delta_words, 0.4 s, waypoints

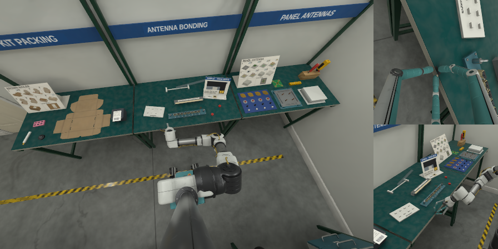R -182 1155 484, -18 82 54, 70 -28 66, 15, tips 0 -13 199, 12 6 199, -12 7 199. Base. Camera 1160, 0 91 41, 100 0 0

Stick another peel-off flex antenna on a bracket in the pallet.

R right 1 up 1 tipaway 4 tipleft 1 open 1t500500500i499500500m500500500 B500500500
